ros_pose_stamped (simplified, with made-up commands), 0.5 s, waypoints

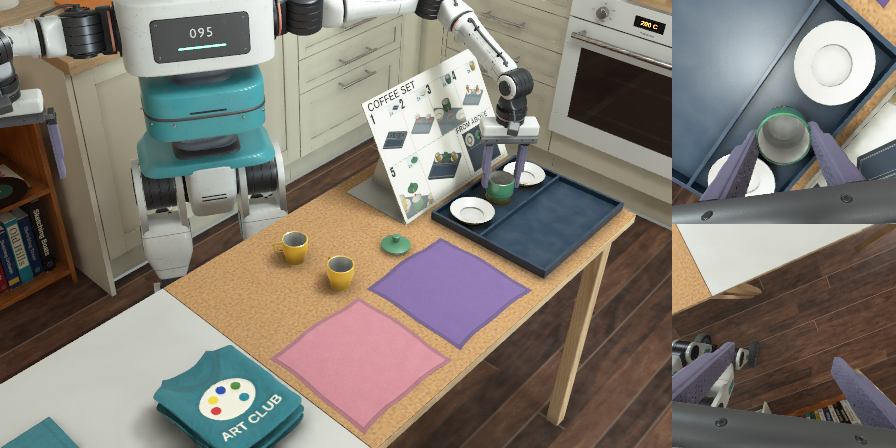R 353 -380 1074, 0 0 -100, 0 -100 0, 128. L 297 662 840, 0 0 -100, -25 -97 0, 63. Base. Camera 1737 -157 1931, -77 22 -61, 27 96 1
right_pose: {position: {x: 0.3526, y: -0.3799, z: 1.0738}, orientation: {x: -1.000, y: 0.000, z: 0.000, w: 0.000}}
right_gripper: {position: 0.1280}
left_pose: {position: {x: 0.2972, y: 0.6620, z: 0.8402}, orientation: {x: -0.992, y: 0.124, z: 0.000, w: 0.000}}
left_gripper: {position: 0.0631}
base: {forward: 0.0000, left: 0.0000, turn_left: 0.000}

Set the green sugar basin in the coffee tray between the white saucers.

right_pose: {position: {x: 0.3527, y: -0.3801, z: 1.0736}, orientation: {x: -1.000, y: 0.000, z: 0.000, w: 0.000}}
left_pose: {position: {x: 0.2973, y: 0.6622, z: 0.8365}, orientation: {x: -0.992, y: 0.124, z: 0.001, w: 0.000}}
left_gripper: {position: 0.0781}
base: {forward: 0.0002, left: -0.0001, turn_left: 0.000}
